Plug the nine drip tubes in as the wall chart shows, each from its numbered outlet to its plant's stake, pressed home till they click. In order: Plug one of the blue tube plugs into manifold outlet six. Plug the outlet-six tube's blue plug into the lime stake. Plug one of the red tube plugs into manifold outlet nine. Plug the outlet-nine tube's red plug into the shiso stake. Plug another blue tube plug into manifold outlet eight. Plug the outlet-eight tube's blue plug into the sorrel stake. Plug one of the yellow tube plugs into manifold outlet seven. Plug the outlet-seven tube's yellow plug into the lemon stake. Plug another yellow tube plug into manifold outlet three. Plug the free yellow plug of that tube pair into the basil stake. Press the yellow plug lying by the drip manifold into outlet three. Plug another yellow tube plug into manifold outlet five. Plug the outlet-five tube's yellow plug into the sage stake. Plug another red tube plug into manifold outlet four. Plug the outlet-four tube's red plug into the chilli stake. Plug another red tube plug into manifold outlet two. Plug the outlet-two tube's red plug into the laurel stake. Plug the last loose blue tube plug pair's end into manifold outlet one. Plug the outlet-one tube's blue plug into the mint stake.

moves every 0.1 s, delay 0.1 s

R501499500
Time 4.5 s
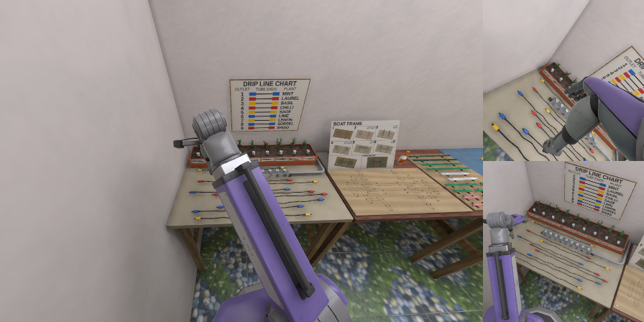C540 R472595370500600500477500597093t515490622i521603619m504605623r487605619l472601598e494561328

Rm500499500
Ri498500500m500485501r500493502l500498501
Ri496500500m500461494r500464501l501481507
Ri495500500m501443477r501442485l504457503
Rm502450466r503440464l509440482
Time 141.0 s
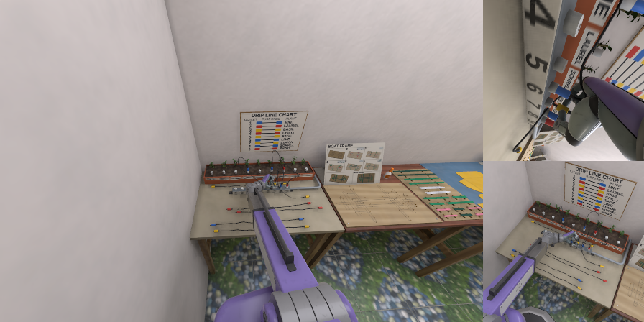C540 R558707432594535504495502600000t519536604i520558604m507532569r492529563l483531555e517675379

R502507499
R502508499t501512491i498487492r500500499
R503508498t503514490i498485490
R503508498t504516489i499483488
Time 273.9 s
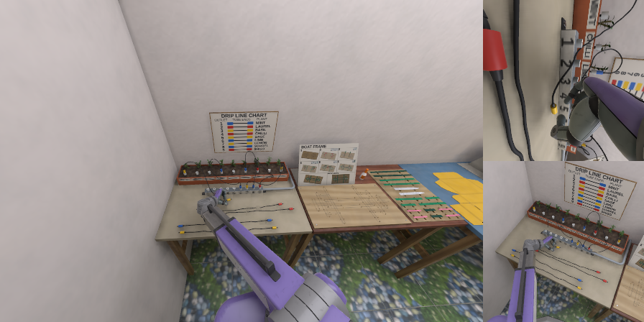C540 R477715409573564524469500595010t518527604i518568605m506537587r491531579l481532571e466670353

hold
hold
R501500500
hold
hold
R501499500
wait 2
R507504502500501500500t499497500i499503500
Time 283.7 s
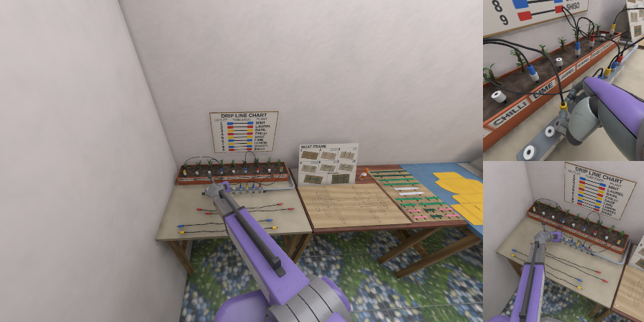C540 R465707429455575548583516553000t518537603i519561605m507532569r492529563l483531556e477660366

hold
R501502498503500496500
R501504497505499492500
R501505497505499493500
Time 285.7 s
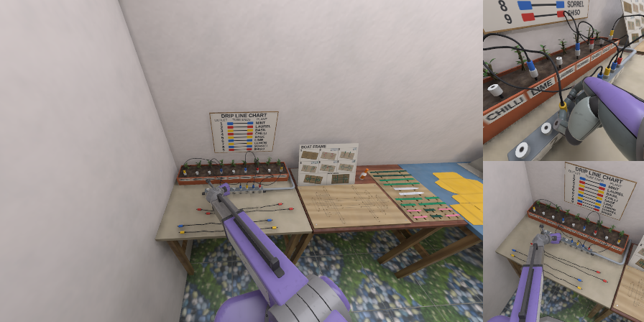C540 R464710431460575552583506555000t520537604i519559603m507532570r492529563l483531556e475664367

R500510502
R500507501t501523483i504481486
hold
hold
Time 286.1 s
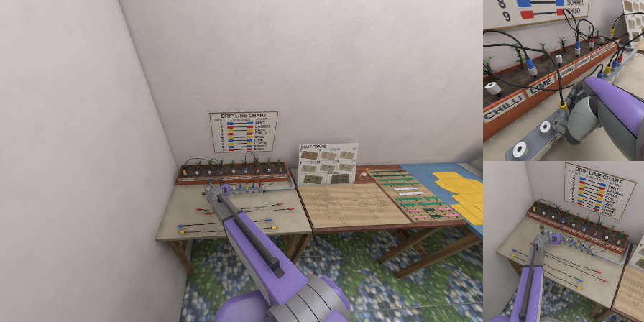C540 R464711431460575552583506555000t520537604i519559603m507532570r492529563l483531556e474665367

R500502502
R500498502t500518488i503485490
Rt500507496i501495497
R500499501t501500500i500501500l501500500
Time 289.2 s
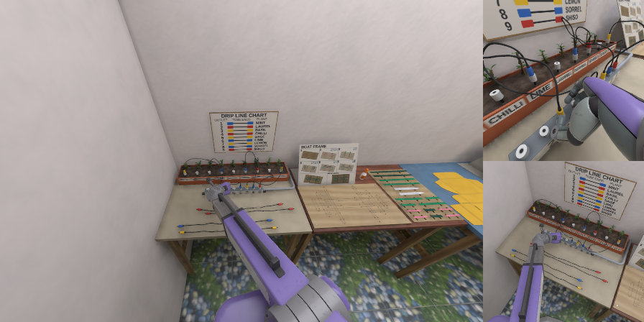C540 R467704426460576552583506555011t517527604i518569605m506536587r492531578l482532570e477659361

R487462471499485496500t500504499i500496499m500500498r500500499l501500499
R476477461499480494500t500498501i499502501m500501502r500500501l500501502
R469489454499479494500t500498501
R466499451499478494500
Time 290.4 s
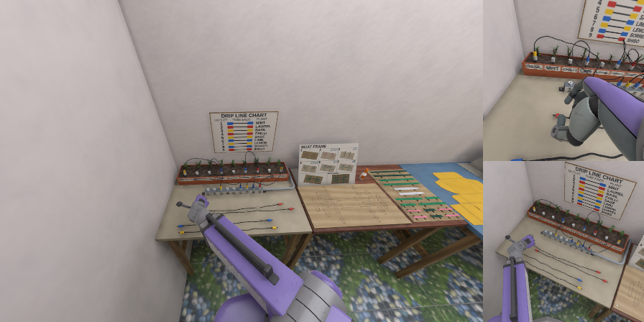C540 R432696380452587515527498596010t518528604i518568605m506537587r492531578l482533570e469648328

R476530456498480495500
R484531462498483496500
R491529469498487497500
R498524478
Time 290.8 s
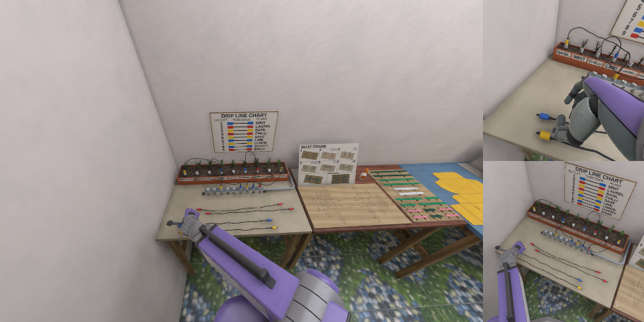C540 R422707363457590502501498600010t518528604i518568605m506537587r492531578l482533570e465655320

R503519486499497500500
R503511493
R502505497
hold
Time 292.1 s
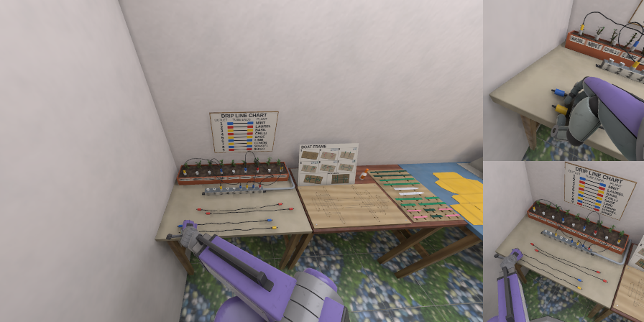C540 R419723357458591498495500600010t518528604i518568605m506537587r492531578l482533570e462667317

hold
Rt500503500i500498501
Rt500505501i500497501
hold
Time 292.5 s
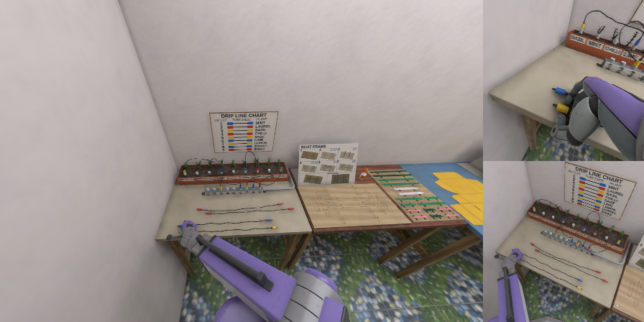C540 R418722359458591498495500600009t518528603i518568604m506537587r492531578l482533570e461667319

Ri500497501
Ri500496500
Rt499502500
Rt499502500i500496500
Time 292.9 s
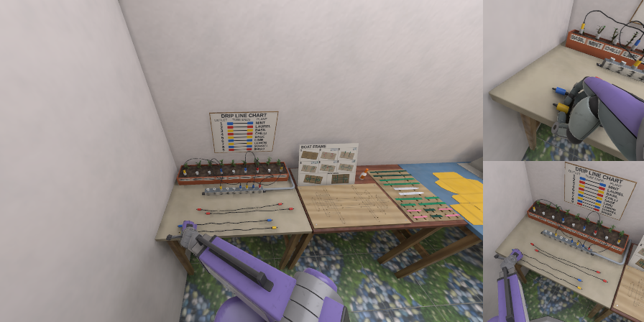C540 R418722359458591498495500600003t519532604i518564604m506537587r492531578l482533570e461667319

Rt499503500i501496500
Rt499503501i500496500
Rt499502499i500497499m500500499l501500500
Rt500511495i502490494m500498496r500499497l501499497
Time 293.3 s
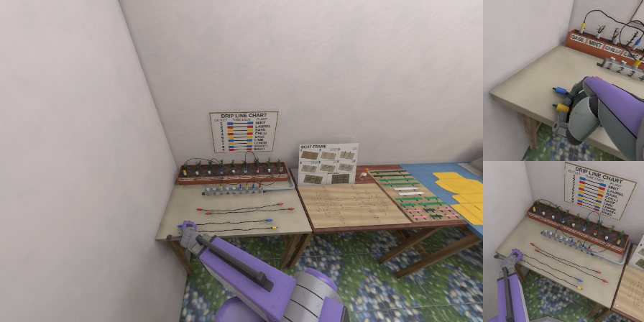C540 R418722359458591498495500600000t519534603i519560604m506537587r492531578l482533570e461667319

Rt502519489i504483487r500499496l501499496
Rt502521488i504481486m500498496r500499496l502499496
Rt502522487i504481486m500498496r500499496l502500496
Rt502522486m500498496r500499496l502500496
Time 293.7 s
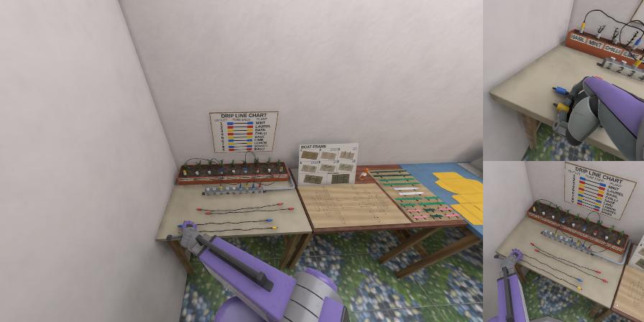C540 R418723359458591498495500600000t519535603i520557602m506535583r492530574l483531566e462667319

Rm500499496r500499496l501499496
Rt502522485m500499496r500499496l500499496
R501501501m500499496r500499496l500499496
R501498502t502522484m501499496r500499496
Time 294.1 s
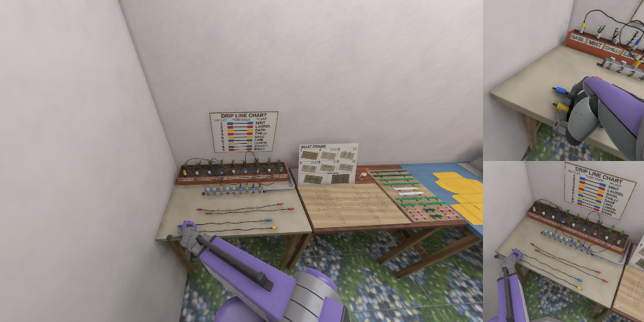C540 R418722359458591498495500600000t519536604i520557602m506533578r492529571l484531561e462667319

R501494503m501499496r500499496l500500498
R502489503
R504485503t501518487i503484490m500500496r500500497l500501498
R505482504501499498500t500514490i502488493m500500496r500500496l501501498
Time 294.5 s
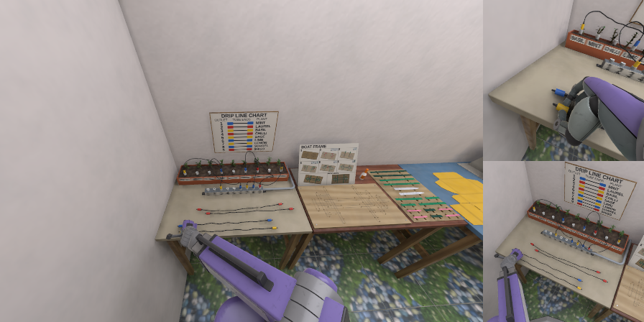C540 R419722357458591498495500600000t519536604i519558603m507532573r492528567l483530558e462667317

R506478506502498496500t500510493i501491496
R509472510504496492500r500501498
R512467513505495490500i502490494l500500501
R515461518506494487500
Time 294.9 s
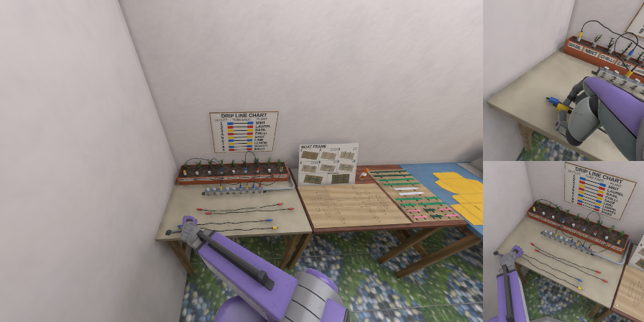C540 R421714360463593499492498600000t518537604i519559604m507532570r492528564l484531555e463660318

R519455523507494485500t501513491i503487492m500501500
R521452527508493483500t502515489i503486490
R523452528508493482500t502517488i504484489
R526454529508492482500t502519486i504482487
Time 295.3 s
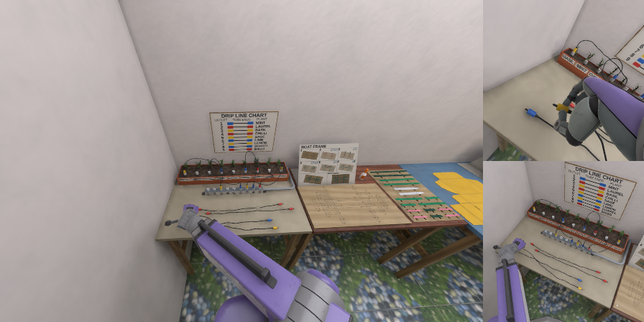C540 R428698368482598505483492598000t518536604i519559604m507532569r492528564l483531556e464645323

R528456529508492482500t502521484i505481486
R530458530508492482500t502522483i505480485
R531459531508493482500
R533462532508493483500
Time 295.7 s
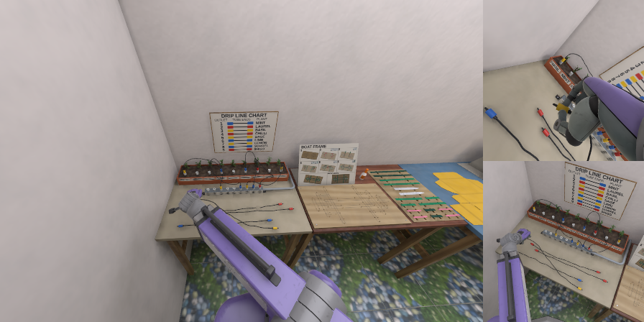C540 R439680380505599514470488594000t519536604i519558604m507533570r492528564l483531556e467631330

R535465534509493482500
R537470536509492482500
R537474537508492482500
R539479539508492482500
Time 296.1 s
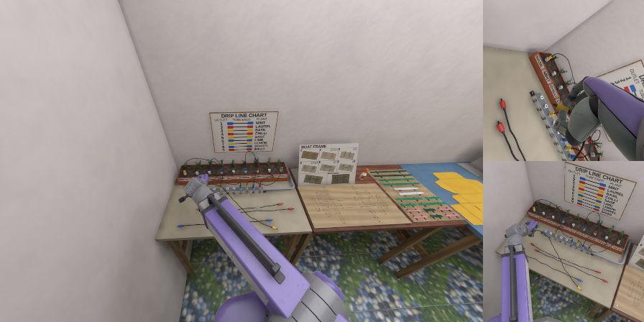C540 R453667393525593526457487589000t519537604i519558604m507533570r492528564l483531556e472622337

R539484540508493482500
R541489542509493482500
R541494542509492482500
R542502542509492482500
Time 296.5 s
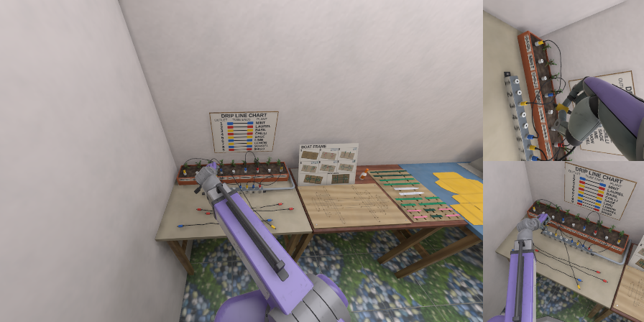C540 R468660409543582538446490583000t519537604i519558604m507533570r492528564l483531556e479620347

R541510541509492482500
R537524536508492482500
R531537529508492482500
R520550519508492482500
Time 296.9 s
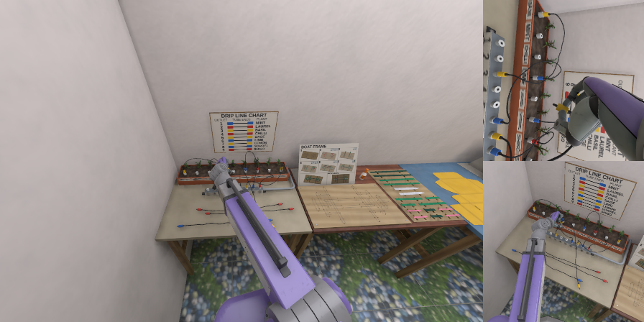C540 R484663425556565552435495576000t519537604i519558604m507533570r492528564l483531556e487627357

R511558510509492483500
R504563502508493485500
R501560499506494488500t503522481i505481486
R501552499503496493500
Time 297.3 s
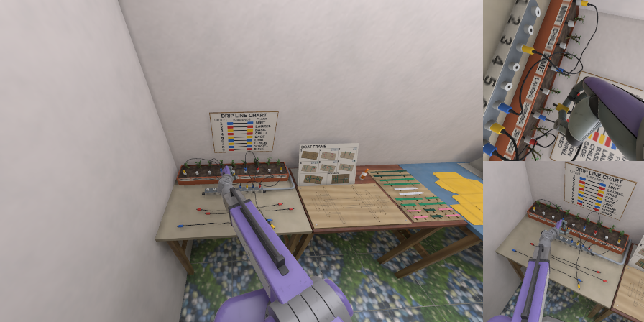C540 R490686431563543564427504569000t519537604i519558604m507533570r492528564l483531556e490656359

R501542499
R501532499
R500524499
R501514499
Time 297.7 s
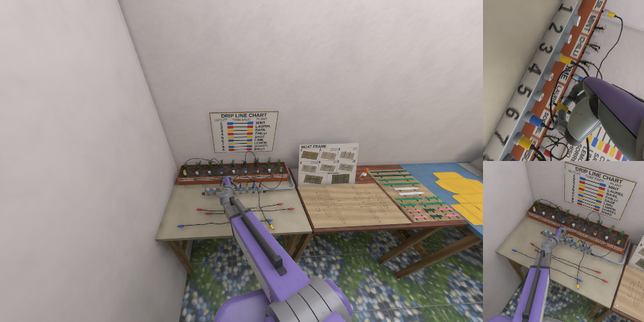C540 R490702431564539567426506567000t520537604i519558604m507533570r492528564l483531556e490668359

Rt500518485i503484489
Rt500514489i503488493m500499499r500500498l500500499
Rt499510492i502491496
Ri502491495l501500500
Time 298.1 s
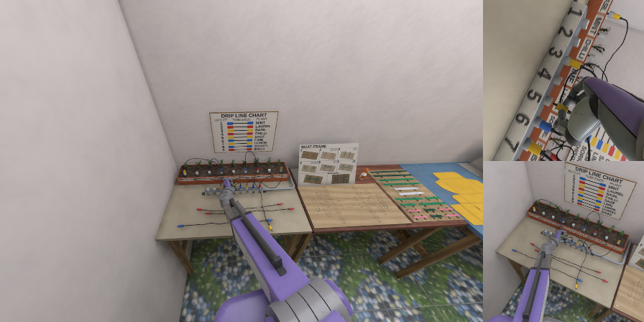C540 R490704431563539567426506567000t520537604i519559604m507532570r492528564l483531556e490669360

Ri502490494l501500501
hold
hold
hold
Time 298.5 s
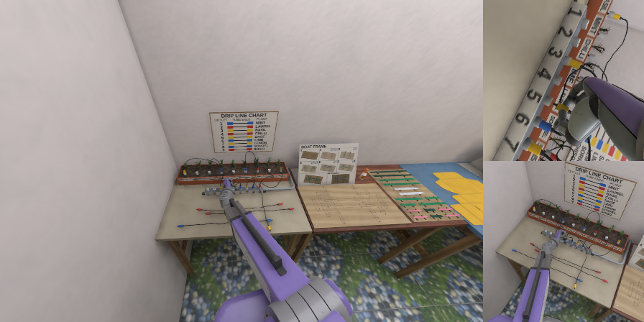C540 R490704431563539567426506567000t519537603i519560605m507532569r493528563l483531555e490669360

Rm500501501r499501500l500500502
hold
hold
hold
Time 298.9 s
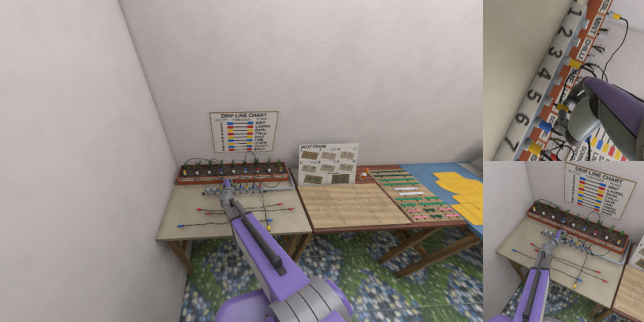C540 R490704431563539567426506567000t519537603i519559605m507532569r492529564l483531556e490669360

hold
R500499498501500499500
R499500496503500498500
R499502497
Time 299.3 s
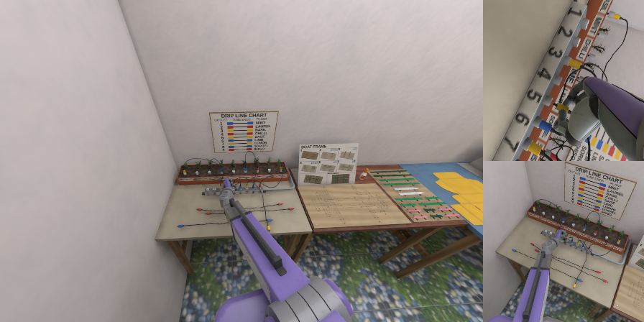C540 R490704431564539567426506567000t519537603i519559605m507533570r492529564l483531556e489669359

R501503498
R502505500
R502505500
R501504500
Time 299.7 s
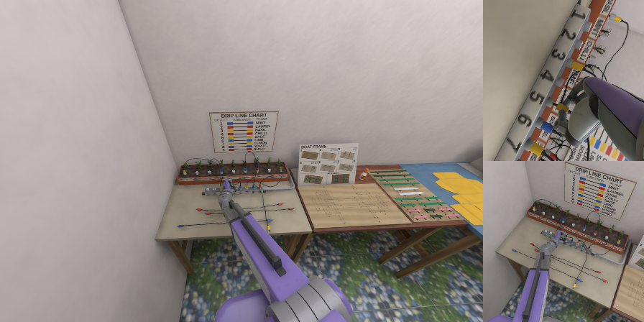C540 R490706430564536568426506567000t519537603i519560605m507533570r492529564l483531556e489672358

Rt501512492i503487492
Rt501514490i503485490
Rt502517488i504483488
Rt502519487i504481487
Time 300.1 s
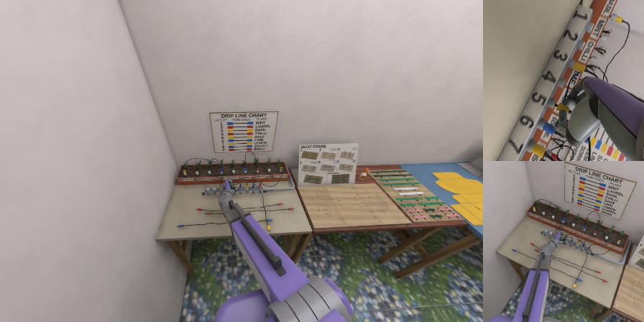C540 R490706431564536568426506567000t518537603i519559604m507533570r492529564l483531556e489672359

R501502500t503521484i505479484
R502504500
R502506500t503522483
R502508500i505480485
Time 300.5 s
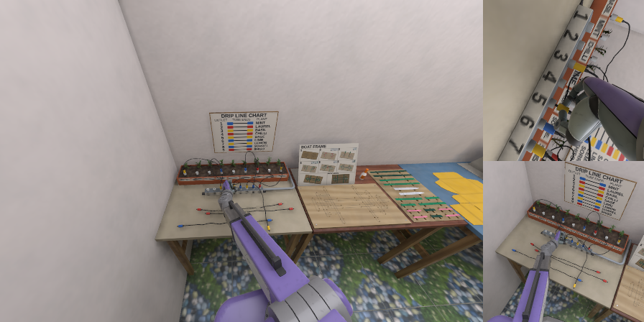C540 R489705433564536568426506567000t518537604i519558604m507533570r492529564l483531556e488671361

R502509501
R502510501
R503509501
Ri504481487
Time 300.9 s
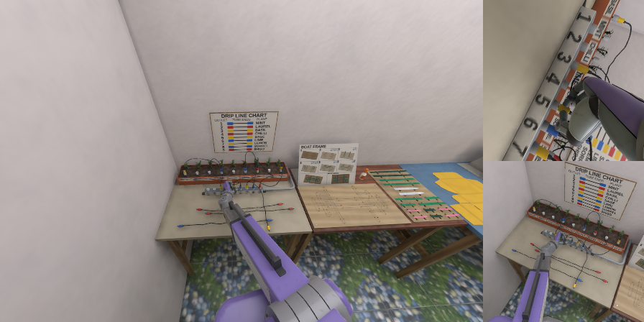C540 R489708433564536568426506567000t516537604i519558603m507533570r492529564l483531556e488673361

Rt505521484i505480485
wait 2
R503501501
R503498502t504516488i504484489r500500499
Rt501506497i501494497
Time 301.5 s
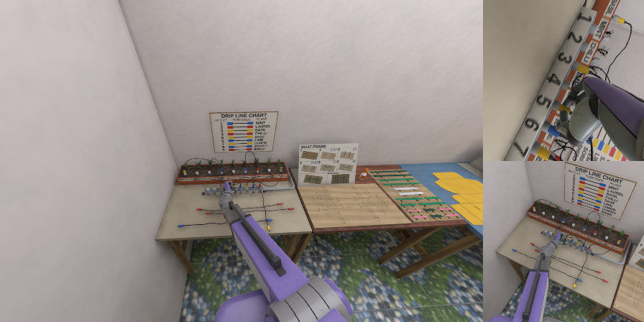C540 R489708433564537568426506567000t516537604i519558603m507533570r492529564l483531556e488673361

R503499501t499500500i500501500r499500500l500500499
Rt499499500r499500500l500500499
Ri500501500r500500499l500500501
R502499501t499499499r501500500l500500501
Rt499497500i499502501m500500501r500500501
Rt499492500i499506502m500501506r500500503l501499504
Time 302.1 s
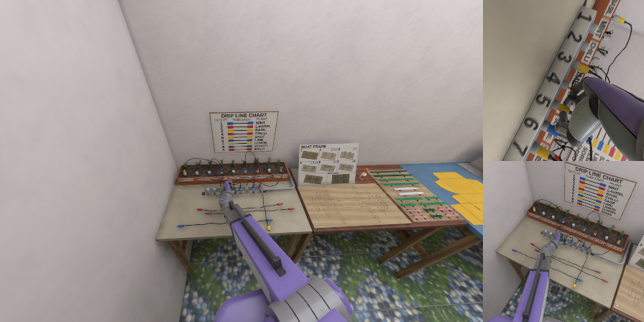C540 R490708430564536568426506567000t516536604i519560603m507533570r492529564l482531556e489674359

Rt500489501i498511502m499499508r500501507l501499507
Rt502492501i499508501m499502507r500501505l500500506
Rt502498500i500503501m499503509l499501509
Rm500503509r499501503
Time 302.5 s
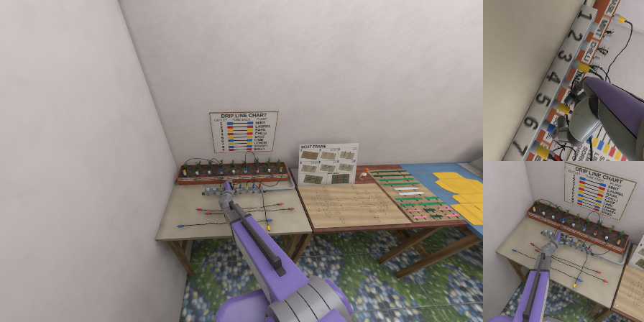C540 R490708431564536568426506567011t516525605i517570605m507533577r492530571l483530562e489674359

Ri500499500m500502507l500501504
Rm500501503r500501503l501501502
Rm500501502r500501503l501501502
Rl501501502
Rr500500502l500501502
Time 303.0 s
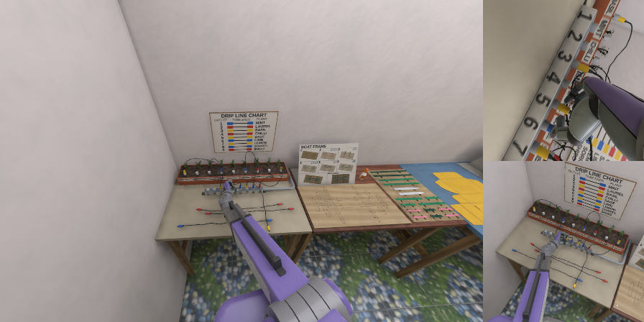C540 R490708431564536568426506567012t517526604i517569605m507536586r492531576l482532569e489674359

Rr500500502l500501502
R499494497500501501500
R495484493500503501500
R492471490501508502500t500501499i500498499
R491460490502514503500t500505498i500495498m500499498r500499498l501499499
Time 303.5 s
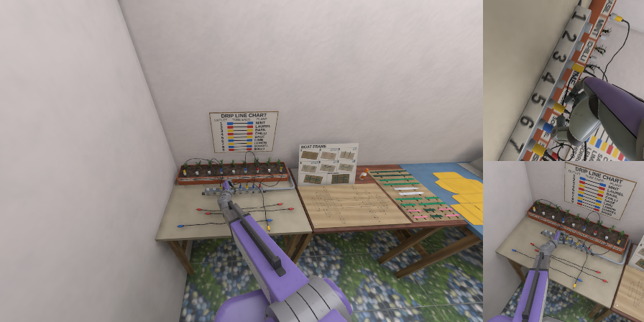C540 R489705429565537566428505569012t517526604i517569605m507536587r492531578l481533571e488672358

R493453491502518505500t500501499i500499499m499500500r500500499l501500500
R496450491502520505500t500504499i500496499m500499498r500499497l501500498
R501449491503521505500t500498501i500501501m500501501r500500501l500500501
R504449490503522505500l500500501
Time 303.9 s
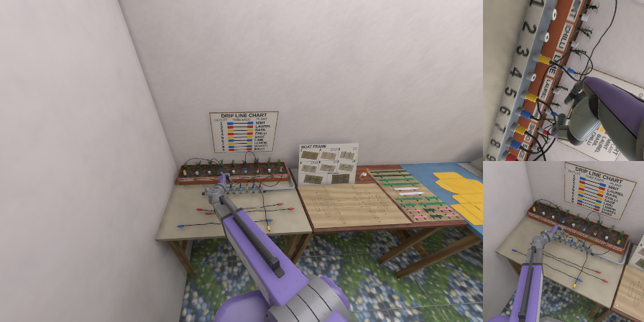C540 R487687425577540550445500584006t517530603i518566604m506536586r492531577l482532569e479658357

R508450489503522505500t500498501
R511451487503521505500
R516453484503521505500
R521457481503521505500
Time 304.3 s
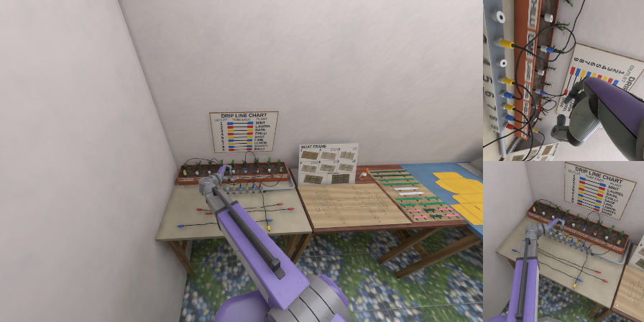C540 R490669420585545529471493595009t517528604i518567605m506537587r492531578l482532570e472643358

R525462477502522505500
R528468473502522504500
R531475470502522504500
R534480467503522504500
